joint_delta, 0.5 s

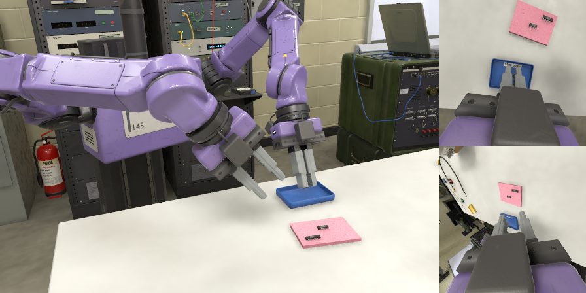R joints 117 31 63 70 -19 -66 62, 651 -89 112, 22 60 -77, -27 -72 -64, 30. L joints 137 18 40 97 -50 -44 47, 597 76 39, 43 -18 -89, -38 -93 0, 8. Torso joints 616. Camera 1033 -464 364, -75 56 -34, 61 79 -5

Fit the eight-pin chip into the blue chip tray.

L491492489503485521504497
